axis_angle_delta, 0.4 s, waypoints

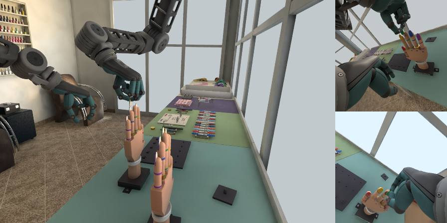R 26 -28 275, -4 -3 -100, -82 -57 5, 0, tips 17 38 105, 19 51 107, 7 44 63, -10 43 56. L 168 77 209, 0 -12 -99, 9 99 -12, 25, tips 16 -26 124, 23 -67 125, 6 -66 126, -10 -40 66. Camera -503 283 425, 72 -63 -28, -66 -75 2

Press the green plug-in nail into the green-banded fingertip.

right position: -0.4 -0.3 -0.2; rotation: -0.10 -0.07 0.99 3.5; thumb: 0.0 0.6 -0.3; index: 0.1 -0.6 -0.4; middle: 0.0 0.0 0.0; ring: 0.0 0.0 0.0
left position: 0.0 -0.1 0.1; rotation: 0.47 -0.12 -0.88 0.3; thumb: 0.0 0.0 0.0; middle: 0.0 -0.1 0.0; ring: 0.0 0.0 -0.1
